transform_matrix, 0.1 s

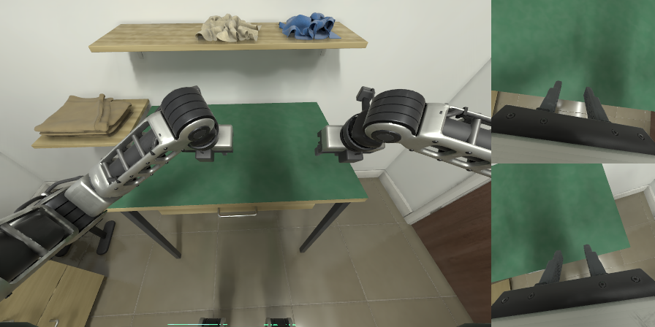R 443 -212 1011, 50 0 -86, -1 -100 0, 41. L 445 83 1011, 50 -1 -87, -1 -100 0, 43. Base. Head 0 50. Camera 116 1 1350, 64 0 -77, 0 -100 0
right matrix: 0.864 -0.009 0.504 0.443 -0.008 -1.000 -0.004 -0.212 0.504 0.000 -0.864 1.011; gripper: 0.041
left matrix: 0.867 -0.011 0.497 0.445 -0.010 -1.000 -0.006 0.083 0.497 0.000 -0.868 1.011; gripper: 0.043
base: 0.000 0.000 0.000
head: 0.002 0.872

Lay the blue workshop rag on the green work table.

right matrix: 0.864 -0.009 0.503 0.443 -0.009 -1.000 -0.003 -0.213 0.503 -0.001 -0.864 1.011
left matrix: 0.868 -0.012 0.497 0.446 -0.011 -1.000 -0.005 0.082 0.497 -0.001 -0.868 1.010
base: 0.053 -0.001 -0.058
